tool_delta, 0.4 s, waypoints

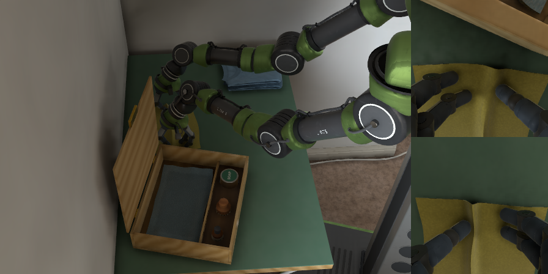R -146 1331 1322, 0 100 0, 95 0 30, 33, tips 0 -18 146, 12 32 147, -12 32 147. L -116 1331 1155, 0 100 1, -99 0 -11, 34, tips 0 27 145, 12 -32 147, -12 -16 147. Base. Camera 1349, -1 75 66, 100 1 0

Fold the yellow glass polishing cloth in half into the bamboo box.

R501500503500500500492t500505499i500498499m500497499 L501501503500500500479t500487496i500511498m500511495 B500500500
